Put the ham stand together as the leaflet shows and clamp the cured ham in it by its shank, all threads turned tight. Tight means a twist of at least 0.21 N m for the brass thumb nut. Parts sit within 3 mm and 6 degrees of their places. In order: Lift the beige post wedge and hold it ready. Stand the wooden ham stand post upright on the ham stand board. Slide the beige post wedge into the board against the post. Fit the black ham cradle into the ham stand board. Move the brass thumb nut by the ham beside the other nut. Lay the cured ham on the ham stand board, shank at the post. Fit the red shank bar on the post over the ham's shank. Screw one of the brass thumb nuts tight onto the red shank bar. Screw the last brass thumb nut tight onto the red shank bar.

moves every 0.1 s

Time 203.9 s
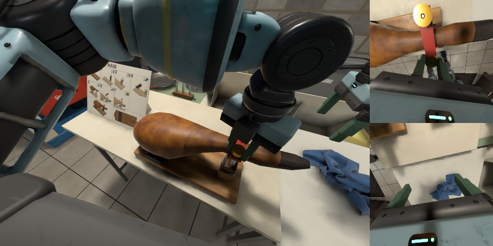C545 R603563314500600500541500591110e629540249 L532565290500600500557500418028e457508306 E514545

L501501500500553500500
L501501500500553500500
L501501500500554500500e501515506
L501501500500553500500e500505502
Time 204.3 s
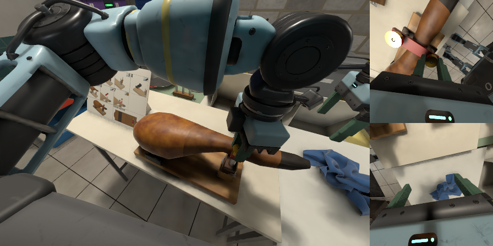C545 R603563313500600500541500591110e629540248 L532565290500600500490500400028e457513308 E514545

L501501500500552500500
L501501500500552500500
L501501500500552500500e501512504
L501501500500536500500
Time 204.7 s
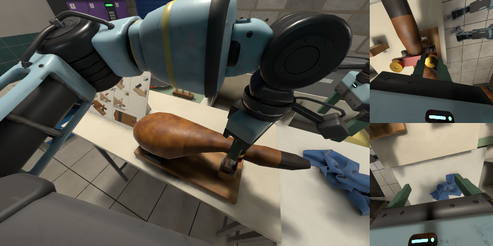C545 R603563313500600500541500591110e629540248 L532565290500600499419499442028e458517310 E514545

L500501500500514500500
hold
hold
L501501500500506500500
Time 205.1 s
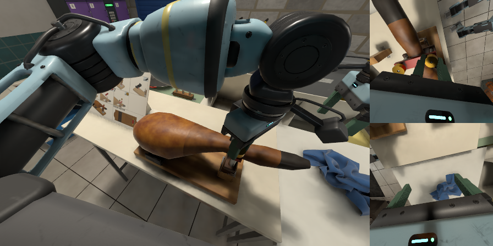C545 R603563313500600500541500591110e629540249 L532565290500600499416499446028e458518310 E514545

L501501500500513500500
L500501500500518500500
L500501500500521500500
L500501500500523500500e501504501
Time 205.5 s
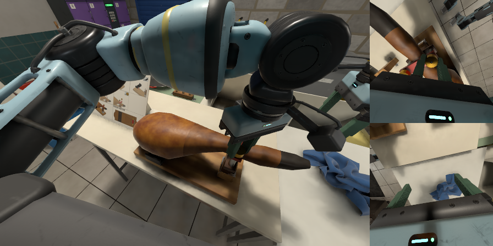C545 R603563313500600500541500591110e629540249 L532565290500600499404499473028e458520311 E514545

L500501500500524500500
L500501500500524500500
L500501500500524500500
L500501500500523500500
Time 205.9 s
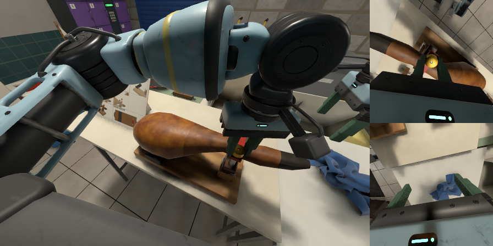C545 R603563313500600500541500591110e629540249 L532565290500600499400500509028e458522311 E514545

L500501500500523500500e501502501
L500501500500524500500
L500501500500524500500
L500501500500524500500
